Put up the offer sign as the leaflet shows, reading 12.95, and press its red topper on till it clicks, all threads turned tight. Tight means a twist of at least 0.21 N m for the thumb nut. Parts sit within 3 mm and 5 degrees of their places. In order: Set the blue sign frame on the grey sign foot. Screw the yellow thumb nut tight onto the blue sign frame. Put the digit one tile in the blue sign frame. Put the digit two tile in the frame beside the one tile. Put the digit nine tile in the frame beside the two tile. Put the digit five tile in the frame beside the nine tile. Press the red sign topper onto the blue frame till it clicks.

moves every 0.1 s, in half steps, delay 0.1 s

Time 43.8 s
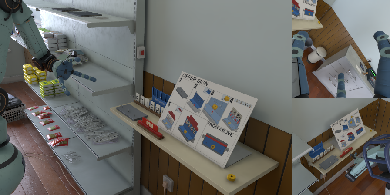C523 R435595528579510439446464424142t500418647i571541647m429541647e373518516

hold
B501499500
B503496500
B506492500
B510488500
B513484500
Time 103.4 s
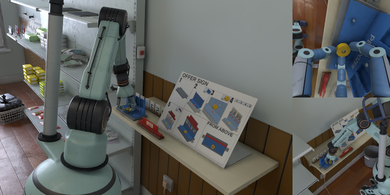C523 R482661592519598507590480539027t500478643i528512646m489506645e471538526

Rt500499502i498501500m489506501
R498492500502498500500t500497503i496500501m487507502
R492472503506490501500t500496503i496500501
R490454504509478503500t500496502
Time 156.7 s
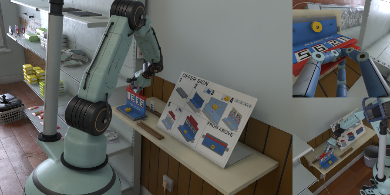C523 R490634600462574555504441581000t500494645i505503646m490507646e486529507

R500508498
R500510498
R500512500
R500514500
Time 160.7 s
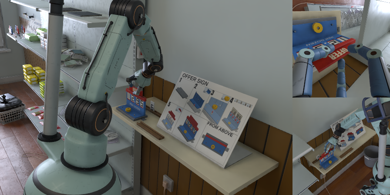C523 R489630597462574556505441581038t500473647i523513646m477513646e484526503

R471438434
R466446433
R470460440
R477476457
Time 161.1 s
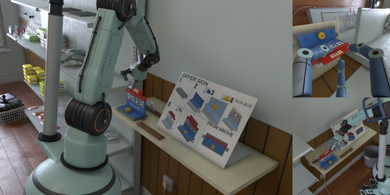C523 R483618583462574556505441581040t500472647i524514646m476514646e475518487

R486490476
R494496491
hold
hold
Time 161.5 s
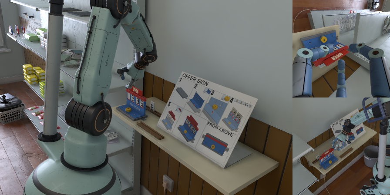C523 R481616580462574556505441581040t500472647i524514646m476514646e473516484

hold
hold
hold
hold
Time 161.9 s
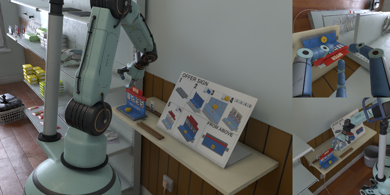C523 R481616580462574556505442581040t500472647i524514646m476514646e473517484

hold
hold
hold
hold
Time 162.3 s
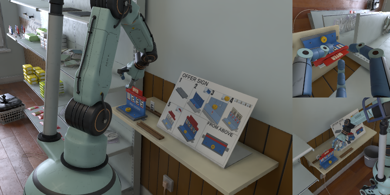C523 R481616580462574556505442581040t500472647i524514646m476514646e473517484

done
